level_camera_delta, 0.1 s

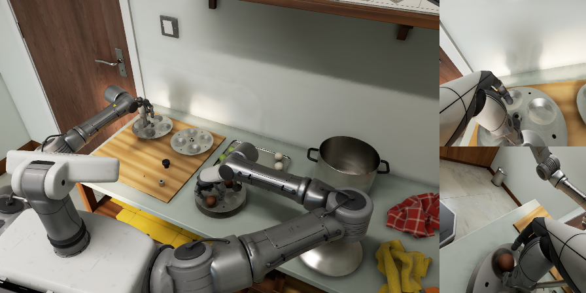R -38 884 785, 2 100 10, -98 0 19, 30, tips 13 19 134, 16 83 135, 6 47 80, -11 44 71. L -319 894 1257, 33 94 -5, -14 0 -99, 18, tips 16 -27 122, 18 -75 123, 7 -47 80, -11 -44 71. Base. Camera 1768, 0 64 77, 100 1 0

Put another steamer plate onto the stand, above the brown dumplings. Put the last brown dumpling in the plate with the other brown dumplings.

R503467506500504500500t500500500i500500500m500500500r500500500 L500500500500500500501t500500500m500500500r500500500 B500500500
